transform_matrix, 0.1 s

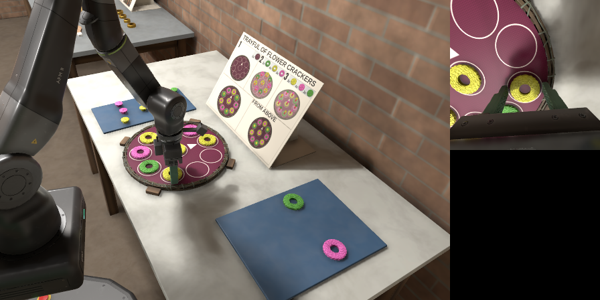R 415 163 28, 0 0 -100, -2 -100 0, 67. Base. Camera 331 -606 739, 23 74 -63, 96 -26 4
matrix: 1.000 -0.015 0.001 0.415 -0.015 -1.000 -0.002 0.163 0.001 0.002 -1.000 0.028; gripper: 0.067
base: 0.000 0.000 0.000

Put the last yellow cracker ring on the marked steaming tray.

matrix: 1.000 -0.015 0.002 0.416 -0.015 -1.000 -0.001 0.163 0.002 0.001 -1.000 0.033
